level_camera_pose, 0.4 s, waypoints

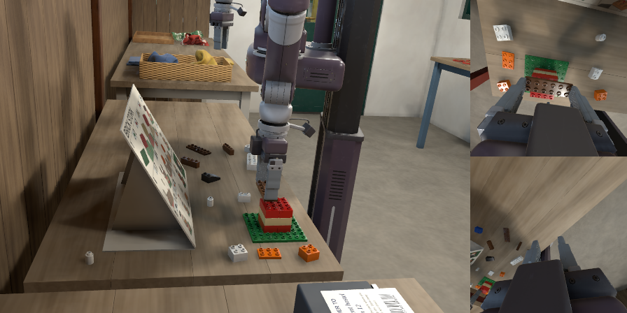R -41 201 1722, -1 100 0, 44 0 90, 37. L 102 415 937, -1 100 1, -15 -1 99, 88. Base. Camera 525, 2 35 94, 100 -7 0
R490550681499600500544500590037 L525604484499600501485499599088 B500500500

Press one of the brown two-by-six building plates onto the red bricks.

R490550680500600500544500590037 L529606482500600500484500599079
